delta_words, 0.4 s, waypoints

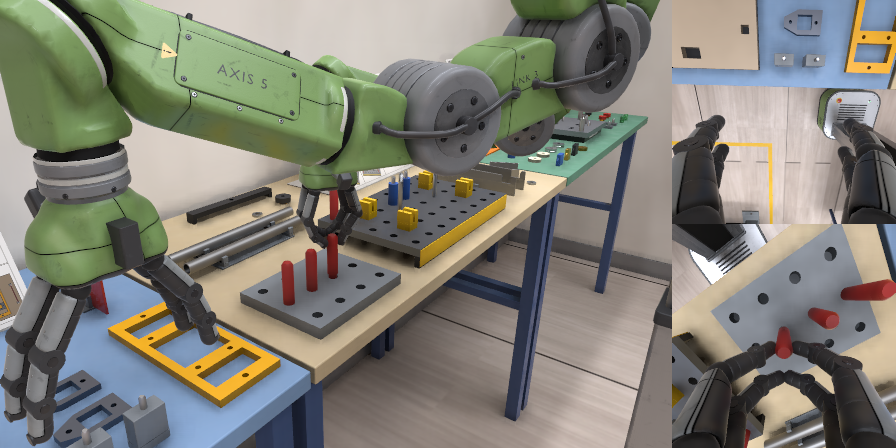R -17 370 857, 0 100 0, -93 0 -36, 14, tips 18 -14 146, 18 16 146, -18 6 143, -18 -6 143. L -178 270 364, 0 100 0, 63 0 78, 126, tips 18 74 147, 18 -74 147, -18 -74 147, -18 74 147. Base. Camera 1322, 0 38 93, 100 1 0

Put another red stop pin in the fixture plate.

R right 15 up 30 away 2 tipaway 0 close 14t500509497i500488496m500496498r500504498 L right 0 tipaway 0 B500500500
